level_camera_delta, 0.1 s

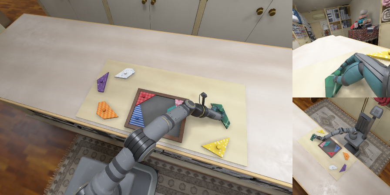R 349 713 291, 67 54 52, 61 0 -79, 9, tips 13 23 105, 13 54 105, 6 37 62. Base. Camera 1642, -6 88 48, 100 7 0

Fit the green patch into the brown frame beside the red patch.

R500500500500500500496t499504500i500497500m500500500
